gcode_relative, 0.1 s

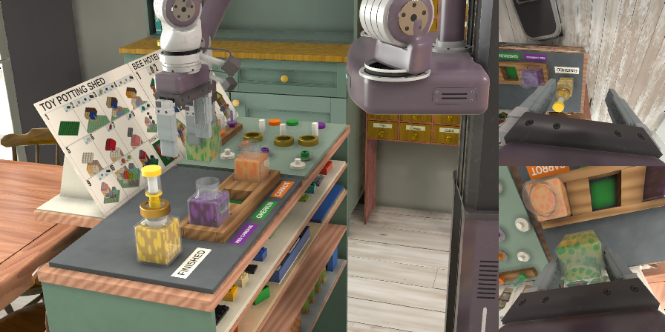R 495 -52 1014, 0 0 -100, 21 98 0, 74. L 413 394 1154, 1 0 -100, 34 94 0, 94. Base. Camera 120 1490 1534, 16 -92 -36, -99 -15 -4

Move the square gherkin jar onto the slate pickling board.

T1 G91 G1 X-13.4 Y15.1 Z2.7 A0.0 B0.0 C0.0 S60.0
